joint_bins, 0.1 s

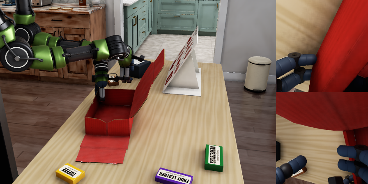R joints -30 14 79 56 -53 112, 533 169 138, 14 41 -90, -17 -89 -43, 44, tips 0 -31 129, 12 30 131, -12 30 130. L joints -3 -10 95 41 -76 107, 397 131 17, -9 -4 -100, 33 -94 1, 2, tips 0 6 126, 12 -16 131, -12 -9 130. Torso joints 719. Base. Camera 669 -1036 600, -8 91 -41, 100 9 0

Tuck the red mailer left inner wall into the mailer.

128 128 128 129 128 128 89 128 128 128 128 128 128 128 128 128 128 128 128 128 128 128 0 128 128 128 128 128 128 128 128 128 128 128 128 128
